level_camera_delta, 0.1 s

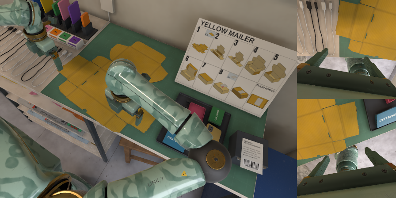R -43 601 324, -1 100 3, 81 2 -59, 110. L -358 603 552, -1 100 0, 80 1 -60, 110. Base. Camera 747, 6 84 54, 100 -7 0

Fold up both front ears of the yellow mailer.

R502500494496502499500 L500500500 B500500500
